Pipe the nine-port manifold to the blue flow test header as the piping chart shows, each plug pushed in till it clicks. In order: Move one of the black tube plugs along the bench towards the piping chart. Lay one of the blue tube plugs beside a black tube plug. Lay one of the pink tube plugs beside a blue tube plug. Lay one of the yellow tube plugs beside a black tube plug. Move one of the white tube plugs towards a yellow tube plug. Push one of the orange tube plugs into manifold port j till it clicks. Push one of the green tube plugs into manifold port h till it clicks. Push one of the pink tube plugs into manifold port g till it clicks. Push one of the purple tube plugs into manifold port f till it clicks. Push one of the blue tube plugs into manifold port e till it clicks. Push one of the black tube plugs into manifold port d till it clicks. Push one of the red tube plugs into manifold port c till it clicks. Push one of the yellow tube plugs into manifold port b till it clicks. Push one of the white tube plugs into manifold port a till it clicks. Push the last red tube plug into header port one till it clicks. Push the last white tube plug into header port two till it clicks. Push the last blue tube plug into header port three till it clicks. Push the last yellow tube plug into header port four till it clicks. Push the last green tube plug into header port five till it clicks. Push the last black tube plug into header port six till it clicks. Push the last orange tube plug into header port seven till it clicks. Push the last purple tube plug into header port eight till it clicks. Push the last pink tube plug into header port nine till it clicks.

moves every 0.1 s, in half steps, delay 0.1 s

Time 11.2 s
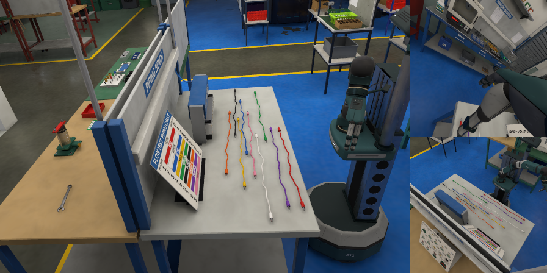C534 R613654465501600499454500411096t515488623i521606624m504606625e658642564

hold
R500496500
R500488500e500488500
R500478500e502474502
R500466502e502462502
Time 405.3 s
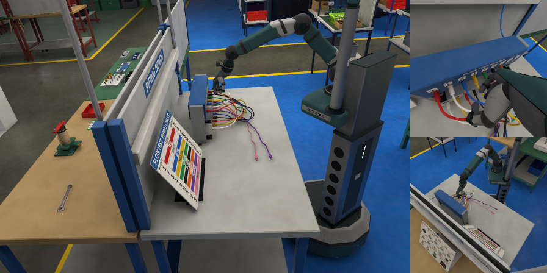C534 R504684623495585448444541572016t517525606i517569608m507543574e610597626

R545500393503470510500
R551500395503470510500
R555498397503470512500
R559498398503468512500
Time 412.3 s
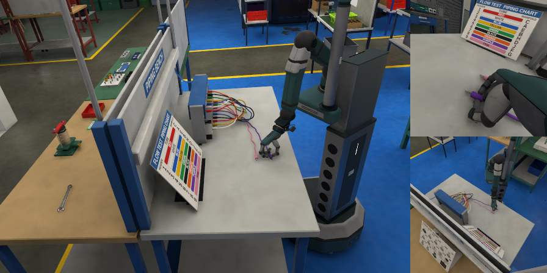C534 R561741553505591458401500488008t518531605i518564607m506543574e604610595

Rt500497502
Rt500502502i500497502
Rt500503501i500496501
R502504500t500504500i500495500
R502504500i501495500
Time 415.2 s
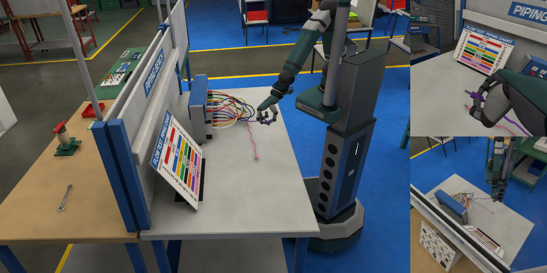C534 R554689560505590456400506501001t518535605i519557607m506545562e635583620

R429466568497534486500
R431484574497534486500
R433496580495536486500
R434502584495536486500
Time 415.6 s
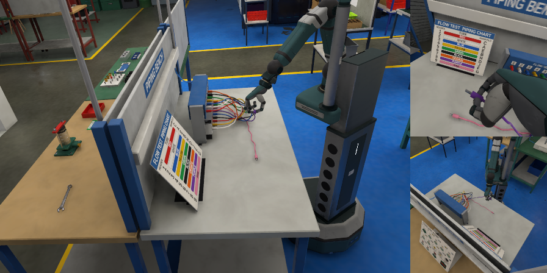C534 R540684573503588452404517524001t518535606i518557607m506545562e633583623

R438502586495536486500
R442504588495536486500
R444504593495536488500
R448504595495536488500
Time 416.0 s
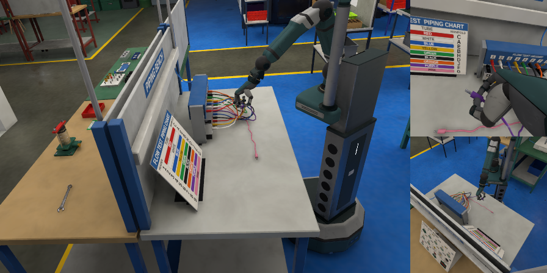C534 R528685590499585448416528547001t519536606i518557607m506545562e626585625

R452504597495536488500
R457504599495536488500
R461502602495536490500
R463502602495536490500
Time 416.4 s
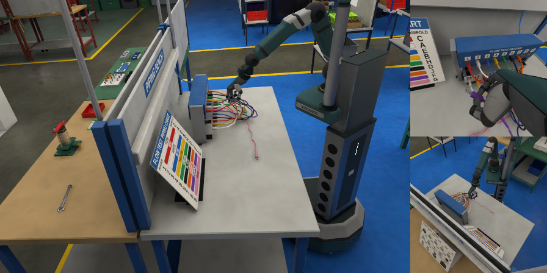C534 R519685609493583445434537565001t519536606i518557607m506545562e620588629

R467502604495536490500t502517490i504483489
R471502606495536490500t502519489i504481488
R477502607493536489500
R481502607493536489500
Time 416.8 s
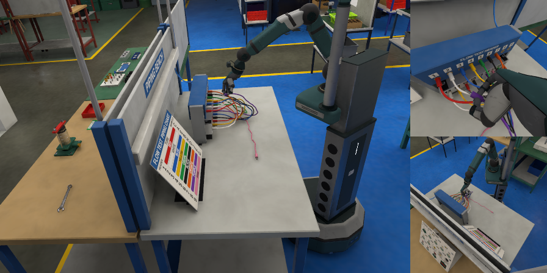C534 R512685630485581444456546577001t518535606i519557608m506545562e615590635

R485502609493536489500
R487502611493536491500t502517490i504483489
R493502610493536491500t502519488i504482487
R497502610493534491500
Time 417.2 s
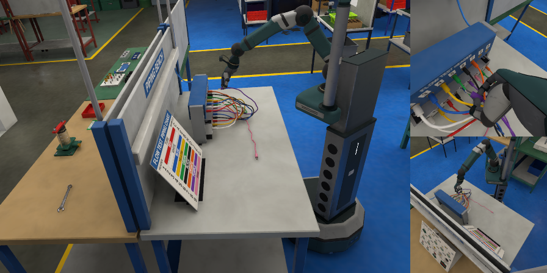C534 R509686652476580445481552583001t518535606i518557608m506545562e610594642

R495510610493534491500
R493524604493532491500
R485542579494524494500
R479552551498514498500
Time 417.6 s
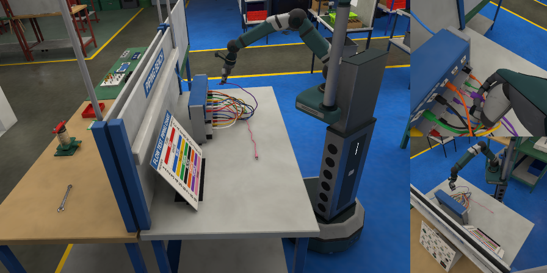C534 R507691672469579447503556582001t518535606i518557608m506545562e604600650

R478550525
R483538509500502500500
R492522503t502516491i503485490
Rt501512494i502488493m500501499
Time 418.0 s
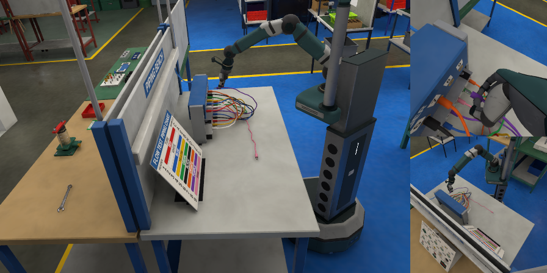C534 R503699675468579448506557582001t518535606i519557608m506545562e598605652

Rt501508496i502491495
hold
Rt503509495i496491494m500499501
hold
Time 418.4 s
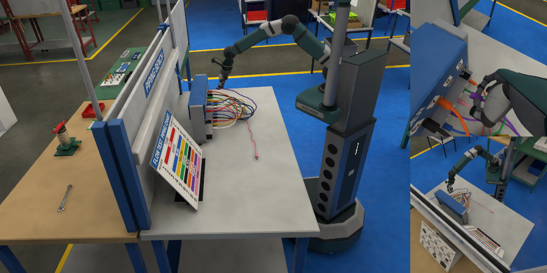C534 R503699675467579448505557582002t518534606i520557608m506546561e598605653

hold
hold
hold
hold
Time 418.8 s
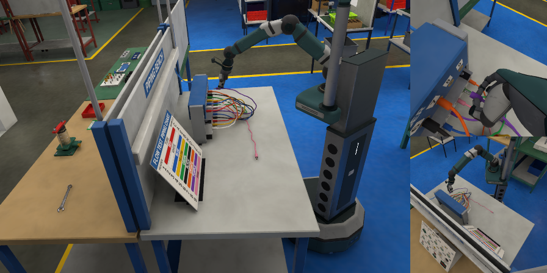C534 R503699675467579448505557582002t519534606i520557608m507545562e598605652

R498500500
R492498499498502496500
R486498501495504490500
R478498501495506486500
R472500500495506488500t501511495
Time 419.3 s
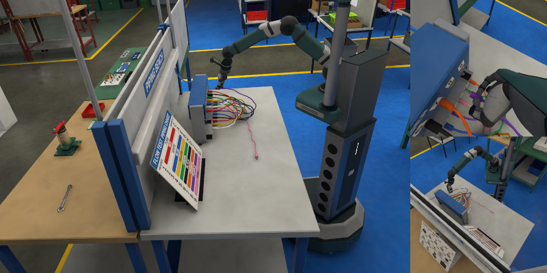C534 R501699675470579447510558581002t519534606i520557608m507545562e595609653

R472500500497504492500t502513494i501488493
R478500501t502515492i501486491
R488498499t502517491i502485490
R494498500t502516492i503486491
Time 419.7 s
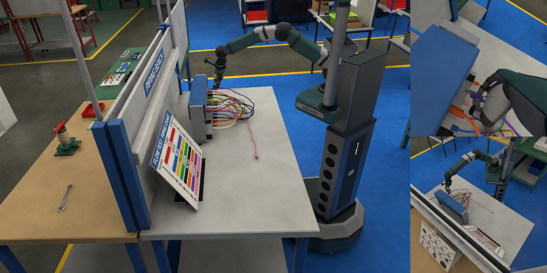C534 R496699675473579446515559579001t519535606i519557608m507545562e590615654

Rt501511494i501489493m500501499
Rt501509496i501491495
Rm500501500
R502500500502496502500m500499501
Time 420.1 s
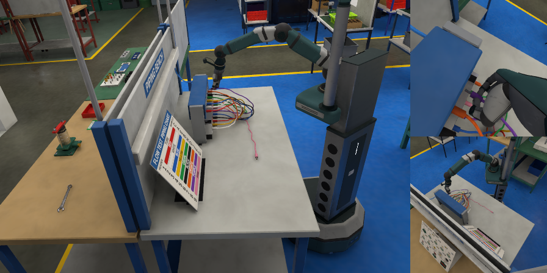C534 R496699675473579446515559579002t519535606i518557608m506546561e590615654

R502500500503492508500
R500502502507488512500
R500502502507488514500
R500502502505490510500
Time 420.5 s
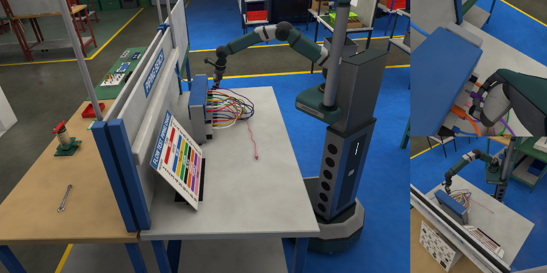C534 R496699675471579446506557582001t519535606i518557608m507545562e593612654

hold
hold
hold
R500496500
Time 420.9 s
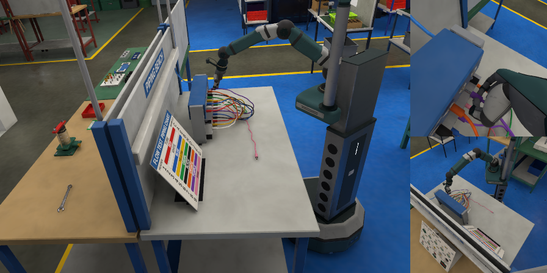C534 R495699675470579447501556583001t519535606i518557608m507545562e593611653

R500494500
hold
R498498500
R494500502
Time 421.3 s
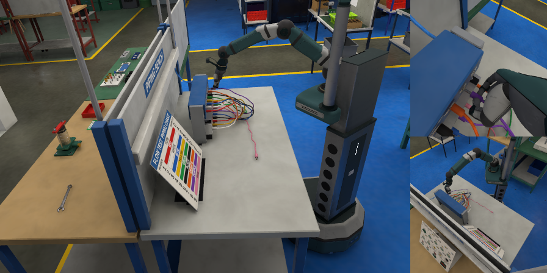C534 R495698675470579447501556583001t519535606i518557608m507545562e593611653

R492500501
R490502501502498504500
R490502499503498510500
R490502499
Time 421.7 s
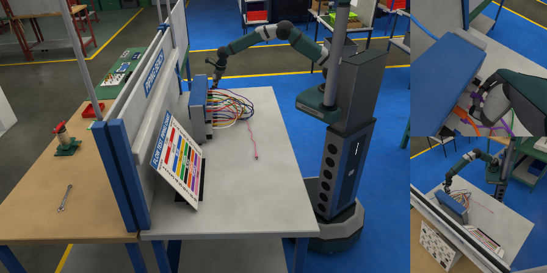C534 R493699676468579447499555583001t519535606i518557608m507545562e593611653

R490500501502500504500
R490500501t501511494i502489493
R492500499t502513493i503487492
Rt502515492i503486491
